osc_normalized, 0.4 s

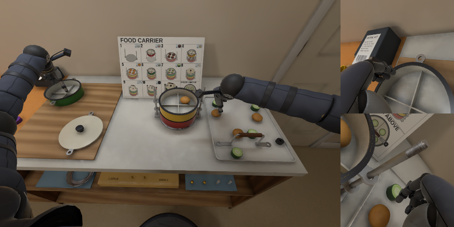R 618 -104 924, 4 -21 -98, 98 19 0, 31, tips 15 15 124, 15 79 126, 6 43 74, -10 40 66, -21 39 60. L 596 689 940, 0 0 -100, -55 -83 0, 96, tips 15 15 121, 21 -109 122, 4 -109 124, -12 -110 120, -28 -107 100. Base. Head 12 48. Camera 127 17 1380, 66 14 -74, 21 -98 0

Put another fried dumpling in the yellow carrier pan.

[0.003, 0.001, -0.189, 0.000, 0.000, 0.000, 0.25, 0.000, 0.000, 0.000, 0.000, 0.000, 0.000, 0.000, 0.000, 0.000, 0.000, 0.000, 0.000, 0.000, 0.000, 0.000, 0.000, 0.000, 0.000, 0.000, 0.000, 0.000, -1.00, 0.000, 0.000, 0.000, 0.000, 0.000, 0.000, 0.000, 0.000, 0.000, 0.000, 0.000, 0.000, 0.000, 0.000, 0.000, 0.000, 0.000, 0.000, 0.000, 0.000]
